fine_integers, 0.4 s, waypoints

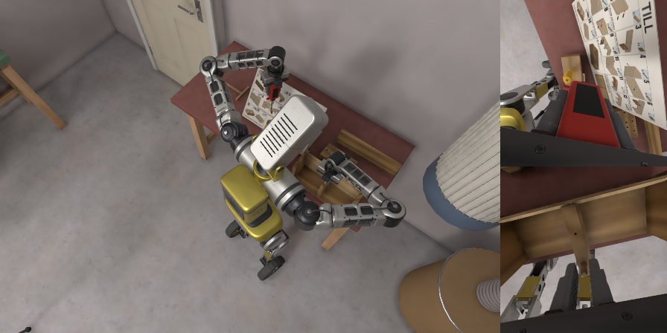R 312 -113 178, 0 0 -100, 23 -97 0, 16. L 326 307 400, -2 2 -100, 96 -29 -2, 42. Base. Camera -313 -388 1580, 25 35 -90, 79 -61 -2
31191,-11255,17761,31190,3648,9,1616,32564,30748,39996,-25031,-18589,47,4181,0,0,0

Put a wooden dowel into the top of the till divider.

31080,-11367,18801,31199,3656,10,1616,32550,30729,40098,-25033,-18588,44,3187,-5,1,0
